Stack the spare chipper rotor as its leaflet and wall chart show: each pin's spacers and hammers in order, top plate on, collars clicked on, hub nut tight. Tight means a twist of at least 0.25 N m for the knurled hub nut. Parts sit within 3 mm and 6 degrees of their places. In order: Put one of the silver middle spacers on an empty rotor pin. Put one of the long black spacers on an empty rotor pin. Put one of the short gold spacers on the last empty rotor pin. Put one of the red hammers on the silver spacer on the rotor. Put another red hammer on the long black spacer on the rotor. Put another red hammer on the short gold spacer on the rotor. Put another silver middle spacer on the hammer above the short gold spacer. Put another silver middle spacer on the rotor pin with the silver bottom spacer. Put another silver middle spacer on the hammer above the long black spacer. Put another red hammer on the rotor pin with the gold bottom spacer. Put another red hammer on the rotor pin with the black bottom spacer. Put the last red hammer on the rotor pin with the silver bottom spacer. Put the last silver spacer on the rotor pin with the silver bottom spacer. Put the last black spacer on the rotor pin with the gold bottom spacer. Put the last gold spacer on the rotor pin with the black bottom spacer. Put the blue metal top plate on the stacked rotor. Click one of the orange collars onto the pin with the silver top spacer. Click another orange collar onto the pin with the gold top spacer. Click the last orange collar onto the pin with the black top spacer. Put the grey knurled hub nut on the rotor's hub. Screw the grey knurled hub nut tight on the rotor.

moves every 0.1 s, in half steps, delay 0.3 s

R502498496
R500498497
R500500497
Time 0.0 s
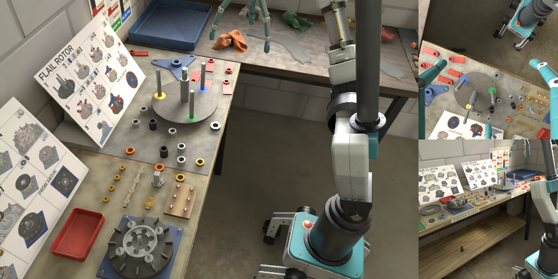C547 R533623472500600500466500406175t500404700i583548700m417548700e600593517

Re500500506
hold
Re506492506
Re506490506
Re507486507
Re507484507
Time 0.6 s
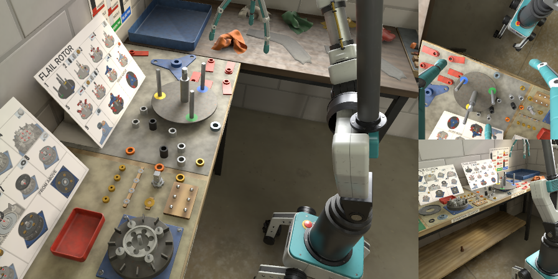C547 R532624472500600500466500406175t500404700i583548700m417548700e600593517

R500500497e510482507
Re510480507
Re513476507
Re513474507
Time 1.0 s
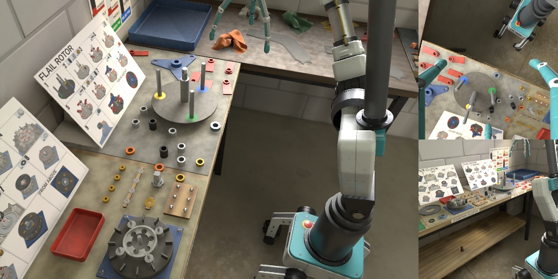C547 R533623472500600500466500406175t500404700i583548700m417548700e601590518

Re513472507
Re513470507
Re514468506
Re514468506
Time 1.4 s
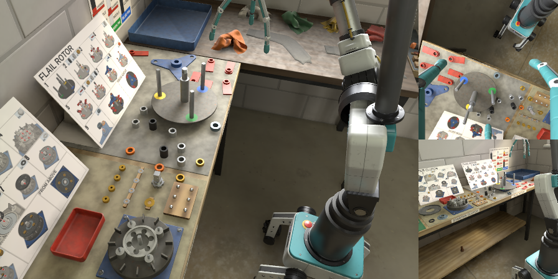C547 R532624472500600500466500406175t500404700i583548700m417548700e603585518

Re513468507
Re513466507
Re513464507
R503500497e513464505
